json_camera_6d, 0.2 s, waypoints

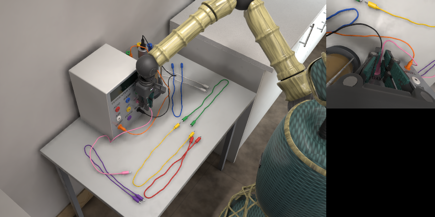R -76 -21 1517, -6 62 78, -61 60 -52, 12. Base. Camera 1283, 2 -65 -76
{"arm": {"position": [-0.076, -0.021, 1.517], "rotation": [0.790, 0.507, -0.344, -0.610, 0.597, -0.521], "gripper": 0.012}, "base": [0.000, 0.000, 0.000]}

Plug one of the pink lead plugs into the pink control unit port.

{"arm": {"position": [-0.077, -0.021, 1.517], "rotation": [0.787, 0.525, -0.324, -0.611, 0.594, -0.523], "gripper": 0.000}, "base": [0.000, 0.000, 0.000]}
